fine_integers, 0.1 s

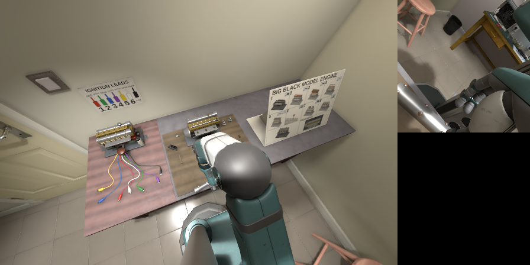R 65 349 951, -10 -1 -99, 15 -99 0, 35, tips 15 22 124, 24 72 125, 6 72 125. Base. Head 71 60. Camera -37 236 1709, 17 47 -87, 94 -33 0
6537,34916,95092,31230,2320,-1619,3508,1504,2169,12436,2375,7163,12532,636,7191,12522,0,0,0,12307,10461

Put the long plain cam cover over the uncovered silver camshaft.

6494,34925,95100,31234,2310,-1636,3527,1524,2154,12432,2371,7213,12529,633,7197,12519,652,0,-3,12279,10460
